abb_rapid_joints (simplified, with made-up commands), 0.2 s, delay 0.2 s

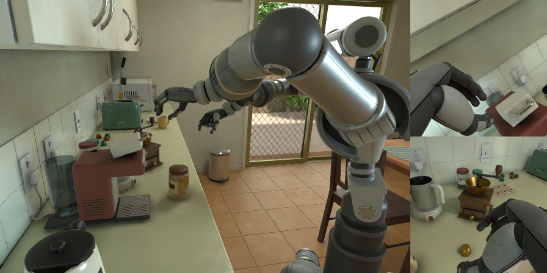R joints 100 53 -98 114 -133 45 -75, 619 -99 1065, 15 59 -79, 98 -22 3, 33, tips 13 8 105, 13 70 105, 5 37 63, -9 34 55, -18 33 50. L joints -27 125 39 131 34 -67 116, 591 239 1204, 57 -1 -82, -77 -35 -54, 19, tips 13 -24 104, 18 -55 105, 3 -55 105, -10 -56 102, -23 -58 92. Torso joints 257. Camera 172 880 1371, 40 -87 -30, -91 -42 1
T_ROB_R: MoveAbsJ [100.0,53.2,-97.6,114.1,-132.8,44.9,-74.8], v10, fine, tool0;
T_ROB_R: g_MoveTo 32.9;
T_ROB_R: Set_thumb [12.9,8.1,104.6];
T_ROB_R: Set_index [12.9,70.5,105.2];
T_ROB_R: Set_middle [5.0,36.7,62.8];
T_ROB_R: Set_ring [-8.6,33.8,55.4];
T_ROB_R: Set_little [-18.3,32.5,49.6];
T_ROB_L: MoveAbsJ [-26.7,125.1,39.2,131.1,33.6,-67.1,116.2], v10, fine, tool0;
T_ROB_L: g_MoveTo 19.1;
T_ROB_L: Set_thumb [12.6,-23.6,104.4];
T_ROB_L: Set_index [17.6,-55.2,105.5];
T_ROB_L: Set_middle [3.5,-55.5,105.3];
T_ROB_L: Set_ring [-10.4,-56.4,102.2];
T_ROB_L: Set_little [-22.9,-58.3,91.7];
Set_torso [256.6];

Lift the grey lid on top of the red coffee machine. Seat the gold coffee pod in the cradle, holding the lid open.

T_ROB_R: MoveAbsJ [82.8,48.6,-92.8,98.3,-148.1,27.9,-65.0], v400, fine, tool0;
T_ROB_R: g_MoveTo 33.2;
T_ROB_R: Set_thumb [12.9,7.8,104.6];
T_ROB_R: Set_index [13.0,70.7,105.2];
T_ROB_R: Set_middle [5.0,36.7,62.9];
T_ROB_R: Set_ring [-8.7,33.8,55.3];
T_ROB_R: Set_little [-18.1,32.5,49.5];
T_ROB_L: MoveAbsJ [-38.3,135.0,43.1,129.5,22.7,-80.0,133.6], v300, fine, tool0;
T_ROB_L: g_MoveTo 19.4;
T_ROB_L: Set_thumb [12.7,-23.1,104.5];
T_ROB_L: Set_index [17.6,-55.8,105.2];
T_ROB_L: Set_middle [3.5,-55.7,105.4];
T_ROB_L: Set_ring [-10.5,-55.7,102.2];
T_ROB_L: Set_little [-22.9,-58.2,91.7];
